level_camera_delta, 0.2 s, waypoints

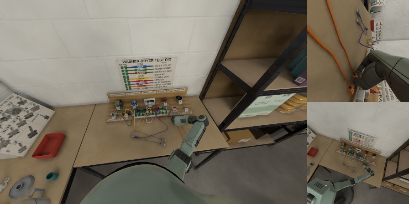R 202 790 540, -14 69 71, -98 -2 -18, 2, tips 18 41 149, 21 71 151, 8 53 88, -13 48 79. Base. Head -17 46. Camera 1627, 0 72 70, 100 0 0

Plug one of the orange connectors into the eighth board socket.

R500501500500500500498t503525490i505475489m500500496r500500497 B500500500
